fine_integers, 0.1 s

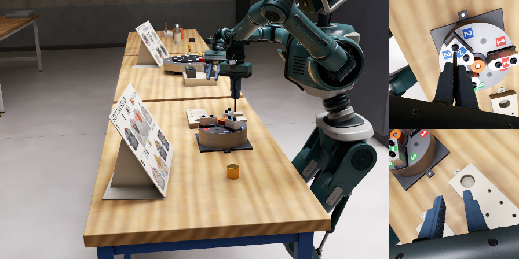R 402 -302 199, 31 55 -77, 86 -50 -1, 26. L 360 38 206, 0 0 -100, 87 -50 0, 6. Base. Camera 671 1836 692, -8 -94 -32, -100 9 -2
40200,-30209,19920,-23221,-13271,-8210,2596,35980,3824,20570,-27184,-15690,-38,561,0,0,0

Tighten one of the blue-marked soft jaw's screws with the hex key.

40200,-30213,19898,-23221,-13270,-8211,2596,35981,3814,20080,-27226,-15617,-39,0,-12,11,0
